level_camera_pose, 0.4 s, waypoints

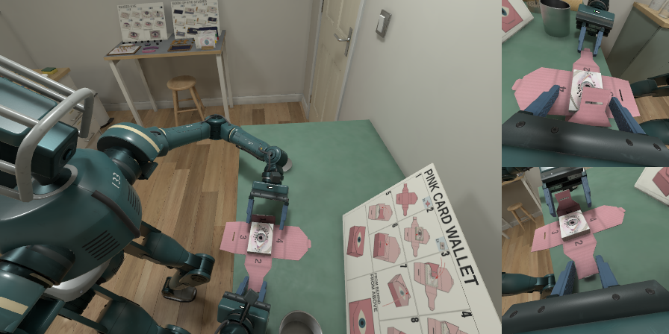R -28 665 234, 24 53 82, 96 0 -28, 39. L 7 641 407, -21 56 -80, -97 0 26, 92. Base. Camera 680, -4 70 71, 100 6 0
R493666308524553582596500472039 L502660352479556420403500526092 B500500500

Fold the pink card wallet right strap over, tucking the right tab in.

R490667309522553582597500474034 L500661352479556420403500526092
